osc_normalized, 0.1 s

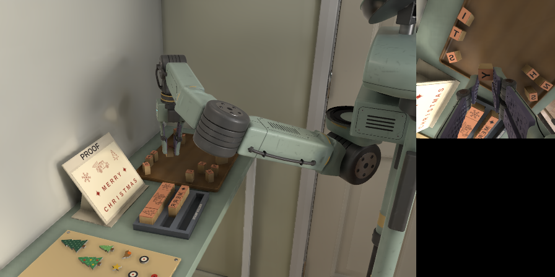R 728 -2 100, 5 3 -100, -79 -61 -6, 21. Base. Camera 170 936 633, 38 -82 -42, -91 -42 0

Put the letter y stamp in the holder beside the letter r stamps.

[-0.086, 0.155, 0.002, 0.010, -0.019, -0.091, 1.00, 0.000, 0.000, 0.000]
